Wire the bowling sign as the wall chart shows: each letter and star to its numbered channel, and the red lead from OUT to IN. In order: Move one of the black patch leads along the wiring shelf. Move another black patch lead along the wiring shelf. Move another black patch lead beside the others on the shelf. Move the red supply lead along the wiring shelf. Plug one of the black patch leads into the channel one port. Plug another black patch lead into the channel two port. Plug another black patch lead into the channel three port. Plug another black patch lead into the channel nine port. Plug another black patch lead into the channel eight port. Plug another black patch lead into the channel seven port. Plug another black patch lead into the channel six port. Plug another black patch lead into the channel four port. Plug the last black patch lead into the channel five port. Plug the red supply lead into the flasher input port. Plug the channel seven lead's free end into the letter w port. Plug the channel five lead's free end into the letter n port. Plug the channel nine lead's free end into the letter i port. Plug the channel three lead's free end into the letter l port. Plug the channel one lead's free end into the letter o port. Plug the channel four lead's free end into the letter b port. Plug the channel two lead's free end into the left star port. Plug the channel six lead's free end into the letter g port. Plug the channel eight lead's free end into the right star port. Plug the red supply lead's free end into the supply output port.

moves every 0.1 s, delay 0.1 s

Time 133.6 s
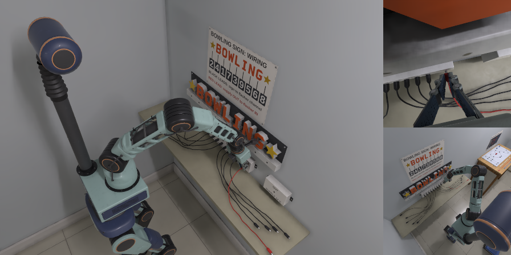C543 R562772474529594521559500419011e487648424

R510500508
hold
hold
R505500505
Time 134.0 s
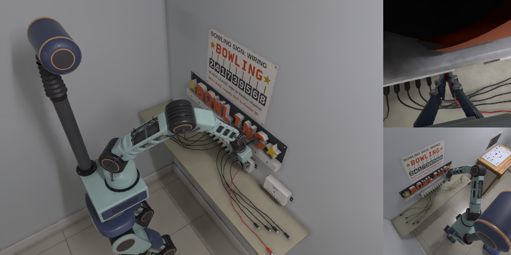C543 R564772475528594520559500419011e488650424

R505500505501499498514
R503499503501499498511
R500499501
hold
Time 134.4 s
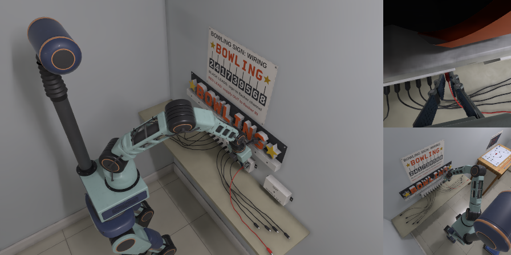C543 R563772475529594521559500420020e488649424

R501498499
R498489498
R496479495500502500500
R496473483499510501500
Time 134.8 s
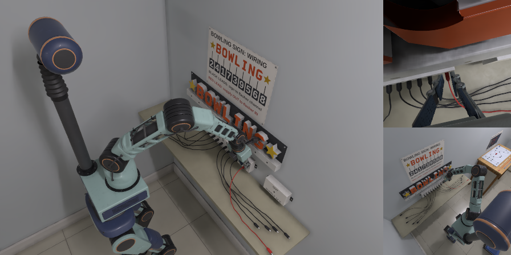C543 R563768475529593521559500420022e486648423

R500473471499518502500
R505479460499525503500
R510486451499530504500
R513495449499532504500
